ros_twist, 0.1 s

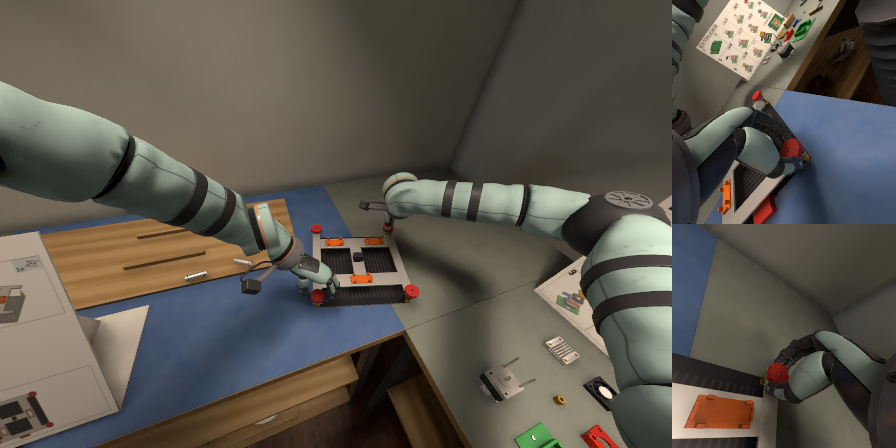R 627 -286 46, 0 2 -100, 84 -54 -1, 24, tips 12 21 104, 20 57 105, 6 59 105. L 447 -53 49, 0 0 -100, 22 98 0, 24, tips 14 -21 104, 20 -58 105, 5 -58 105. Base. Head -12 30. Camera 191 -21 482, 72 -18 -67, -20 -98 4

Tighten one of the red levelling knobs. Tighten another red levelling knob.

right_twist: {linear: {x: 0.004, y: 0.002, z: 0.003}, angular: {x: -0.03, y: -0.01, z: -1.89}}
right_gripper: {position: 0.009}
right_thumb: {thumb_x: 0.000, thumb_y: 0.000, thumb_z: 0.000}
right_index: {index_x: 0.000, index_y: 0.000, index_z: 0.000}
right_middle: {middle_x: 0.000, middle_y: 0.000, middle_z: 0.000}
left_twist: {linear: {x: 0.003, y: 0.005, z: -0.004}, angular: {x: -0.02, y: -0.02, z: -1.90}}
left_gripper: {position: 0.009}
left_thumb: {thumb_x: 0.000, thumb_y: 0.000, thumb_z: 0.000}
left_index: {index_x: 0.000, index_y: 0.000, index_z: 0.000}
left_middle: {middle_x: 0.000, middle_y: 0.000, middle_z: 0.000}
cmd_vel: {linear: {x: 0.000, y: 0.000}, angular: {z: 0.00}}
head: {pan: 0.00, tilt: 0.00}
